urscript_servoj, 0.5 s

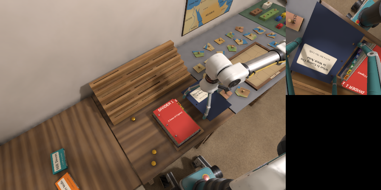R joints 90 52 -100 138 78 -81 -13, 424 -136 819, 0 3 -100, -16 99 3, 175, tips 0 -116 187, 78 51 200, -77 51 200. Torso joints 302. Base. Camera 125 276 1607, 52 -15 -84, -41 -91 -9
servoj([1.5628, 0.9071, -1.7481, 2.4018, 1.3564, -1.4206, -0.2229])
rq_move(0)
set_thumb([0.000, -0.116, 0.187])
set_index([0.078, 0.051, 0.200])
set_middle([-0.077, 0.051, 0.200])
set_torso([0.302])
set_base([0.000, 0.000, 0.0000])

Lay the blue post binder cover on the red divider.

servoj([1.6136, 0.5955, -1.6846, 2.3655, 1.4547, -1.4753, 0.0384])
rq_move(4)
set_thumb([0.000, -0.101, 0.194])
set_index([0.070, 0.040, 0.203])
set_middle([-0.070, 0.040, 0.203])
set_base([0.000, 0.000, -0.0001])
